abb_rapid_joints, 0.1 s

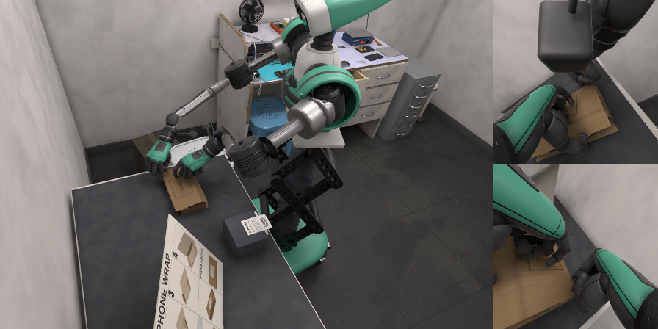R joints 61 -3 -81 34 118 -33 -67, 556 154 29, 6 30 -95, 33 89 30, 0, tips 21 44 80, 17 50 125, 6 43 75, -10 41 66, -22 38 59. L joints 74 38 -115 109 14 -85 125, 462 150 36, 23 7 -97, -85 -47 -24, 41, tips 15 -7 116, 15 -84 117, 6 -43 74, -10 -40 66, -22 -39 59. Torso joints 347. Base. Camera 337 1066 995, -8 -72 -69, -100 3 9
T_ROB_R: MoveAbsJ [61.2,-3.3,-80.9,33.8,118.2,-33.3,-67.2], vmax, fine, tool0;
T_ROB_R: g_MoveTo 0.0;
T_ROB_R: Set_thumb [20.8,44.2,80.1];
T_ROB_R: Set_index [16.7,50.5,125.4];
T_ROB_R: Set_middle [6.3,43.2,74.5];
T_ROB_R: Set_ring [-9.8,40.5,66.0];
T_ROB_R: Set_little [-22.1,38.3,59.4];
T_ROB_L: MoveAbsJ [74.2,37.8,-114.6,109.2,14.4,-85.4,124.9], vmax, fine, tool0;
T_ROB_L: g_MoveTo 41.2;
T_ROB_L: Set_thumb [15.1,-7.4,116.0];
T_ROB_L: Set_index [14.7,-84.0,116.8];
T_ROB_L: Set_middle [6.1,-43.2,73.8];
T_ROB_L: Set_ring [-10.0,-40.4,66.0];
T_ROB_L: Set_little [-21.6,-39.3,59.2];
Set_torso [347.4];
Set_base [0.0,0.0,0.0];

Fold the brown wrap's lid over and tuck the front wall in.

T_ROB_R: MoveAbsJ [61.1,-2.0,-81.7,36.2,117.5,-32.6,-65.6], vmax, fine, tool0;
T_ROB_R: Set_thumb [20.8,44.3,80.1];
T_ROB_R: Set_index [17.7,43.5,123.4];
T_ROB_R: Set_ring [-9.8,40.5,65.9];
T_ROB_R: Set_little [-21.4,38.7,59.4];
T_ROB_L: MoveAbsJ [72.9,36.2,-116.0,108.3,9.7,-88.2,127.4], vmax, fine, tool0;
T_ROB_L: g_MoveTo 40.3;
T_ROB_L: Set_thumb [15.0,-8.1,115.9];
T_ROB_L: Set_middle [6.1,-43.2,73.9];
T_ROB_L: Set_ring [-10.0,-40.2,65.8];
T_ROB_L: Set_little [-21.4,-39.7,58.6];
